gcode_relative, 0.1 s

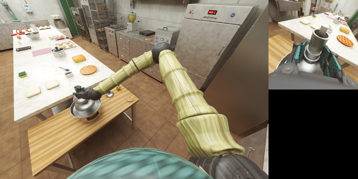R 780 232 304, 67 62 -41, 68 -73 0, 50. Camera 129 -25 863, 69 -22 -69, -30 -95 0

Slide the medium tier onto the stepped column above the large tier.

G91 G1 X-0.3 Y0.1 Z-3.2 A0.0 B0.0 C0.0 S40.4
